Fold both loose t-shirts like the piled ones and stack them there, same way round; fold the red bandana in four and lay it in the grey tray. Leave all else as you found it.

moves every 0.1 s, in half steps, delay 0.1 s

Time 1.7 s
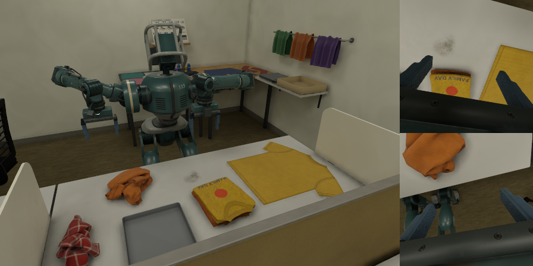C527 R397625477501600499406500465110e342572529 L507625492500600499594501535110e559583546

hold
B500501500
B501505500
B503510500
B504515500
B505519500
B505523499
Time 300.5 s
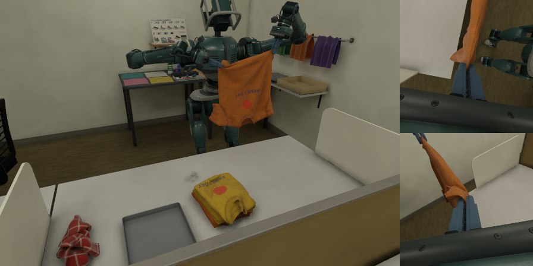C527 R530564549593535492491500400003e414564586 L597553573468594487462500593004e650538635

hold
hold
hold
hold
hold
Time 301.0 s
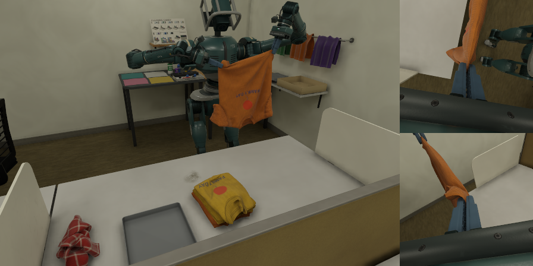C527 R530564549593535492491500400003e414564586 L597553573468594487462500593004e650538635

hold
hold
hold
hold
hold
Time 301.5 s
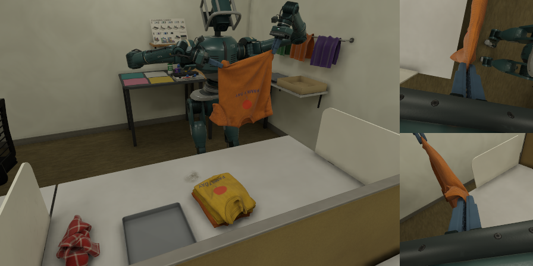C527 R530564549593535492491500400003e414564586 L597553573468594487462500593004e650538635

hold
hold
hold
hold
hold
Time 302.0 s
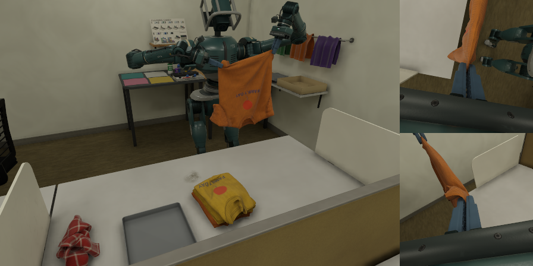C527 R530564549593535492491500400003e414564586 L597553573468594487462500593004e650538635

hold
hold
hold
hold
hold
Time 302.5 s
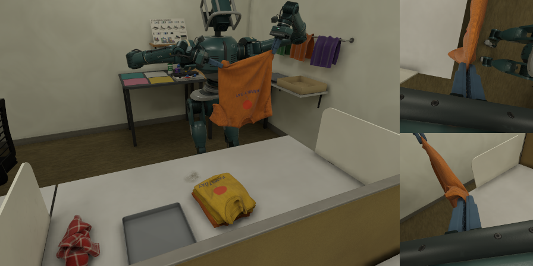C527 R530564549593535492491500400003e414564586 L597553573468594487462500593004e650538635

hold
hold
hold
hold
hold
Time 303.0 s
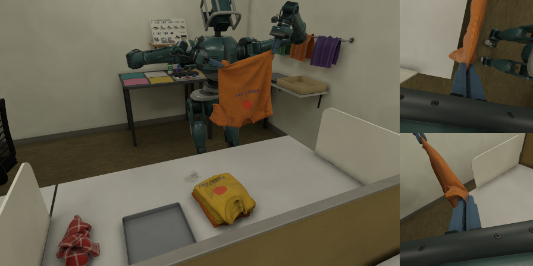C527 R530564549593535492491500400003e414564586 L597553573468594487462500593004e650538635

hold
hold
hold
hold
R495512509503502503500 L498514510501500497500
R490526517509504505500 L494528520
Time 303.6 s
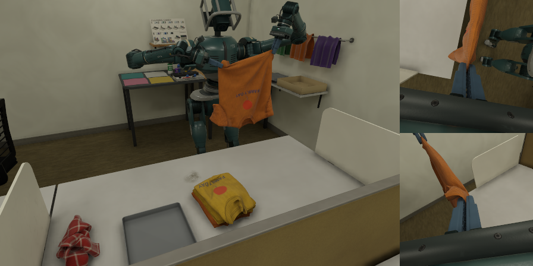C527 R530564549593535492491500400003e414564586 L597553573468594487462500593004e650538635

R485542526514508507500 L490544531502502495500
R482552532517510508500 L489554535503502492500
R482556532517510510500 L489558535503502492500
R484558529518508512500 L490560533504502494500
R487560521518508512500 L495562524504502494500
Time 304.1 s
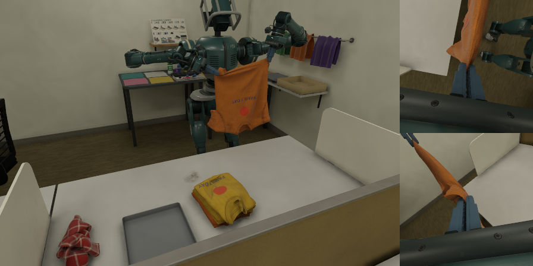C527 R526577556590543490483513402003e410564593 L594567582474596490463500593004e654542639

R490560513516510511500 L498564514503500492500
R494560505515508509500 L499564507
R496562502512506508500 L502564504502502495500e507516506
R497564499511506506500 L503566501
R498566501511506506500 L500566500500500496500
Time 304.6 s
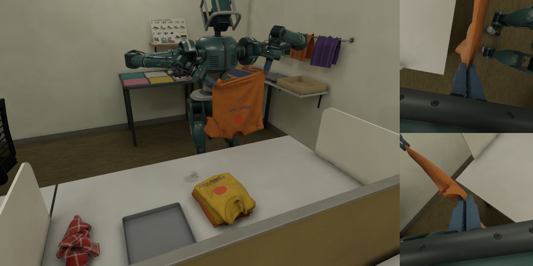C527 R524592559586551490475523406003e409565595 L593582584479597492464500593004e656548641

R498568501510506507500 L501570502500500496500
R497568499510506507500 L501570502503502497500
R497568499512506508500 L500568500503502497500
R498568501512506508500 L500568500
R498568501510506507500 L500570500500500496500
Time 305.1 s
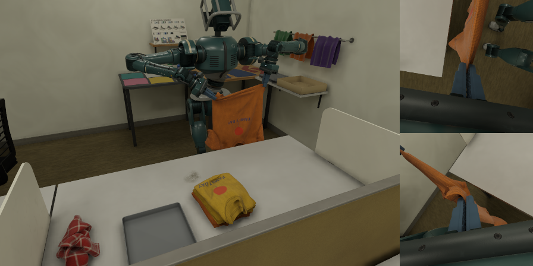C527 R524612559582557492468532411003e410568592 L593603584482598494465500593004e657555640

R496568502510506507500 L501568502500500496500
R497566499512506508500 L500568500502502495500e498516490
R497564499512508508500 L500566500e495518489
R498560501512508508500e513512481 L502564499501500497500
R498560501512508508500e513512481 L502562499501500497500
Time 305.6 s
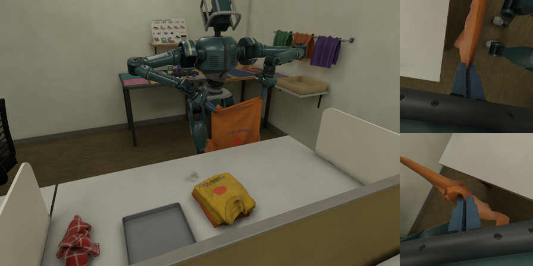C527 R524630559578562493461539417003e413573588 L593621584486599495465500594004e657561638

R499560494513508510500e518516477 L504562494500500496500
R501564488517510510500e525520472 L505566487
R504562481518510512500 L510566478501500497500
R508562474518510512500 L511564471501500497500
R510560467518510512500 L513562466500502496500
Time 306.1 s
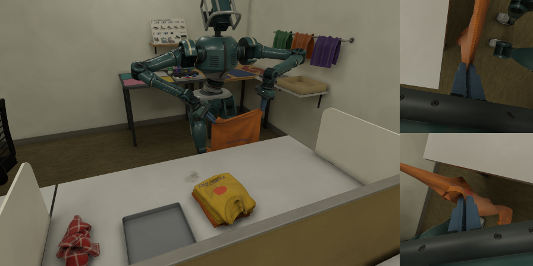C527 R524644557572569496452546425003e419577581 L595637581488599496465500594004e655568634

R511558465518510512500 L515560460
R513550461518510512500 L517556455501500497500
R514544459518510512500 L519550454501500497500
R512534458518510512500 L516542453
R513526459516510512500 L517534455498500496500
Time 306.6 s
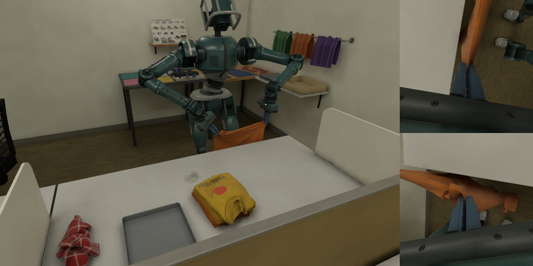C527 R528660546565576503440553440003e430585572 L599654569491600497465499594004e650576627

R514520459516510511500 L518530452500500496500
R515516456515510509500 L519528450
R516514451515510509500e545506473 L519526445
R517514451516508511500 L521524443499500498500
R518512448516508511500 L523522439
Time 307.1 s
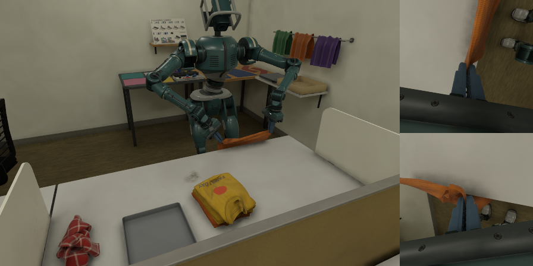C527 R532665534558581510431556454003e441588565 L604662556492600498465500594004e644581619

R519508445513508510500 L524518437499500498500
R520508441513508510500 L525514434500500496500
R520506441513508510500 L525512434
R518502448512508508500 L524506441
R513500461510506507500 L519502454
